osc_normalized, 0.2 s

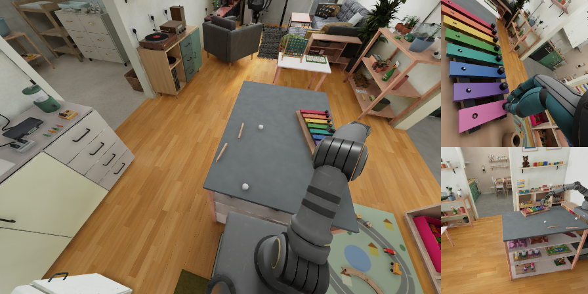R 606 -268 80, 1 0 -100, 71 -70 0, 5, tips 13 32 104, 18 49 106, 4 51 106. Base. Head 15 52. Camera 34 180 663, 58 16 -80, 26 -97 0

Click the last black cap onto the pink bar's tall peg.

[0.004, 0.021, 0.106, -0.005, 0.011, 0.032, 0.07, 0.003, -0.060, -0.002, 0.000, 0.021, 0.000, 0.001, 0.026, -0.006, 0.000, 0.000, 0.000, 0.000, 0.000]
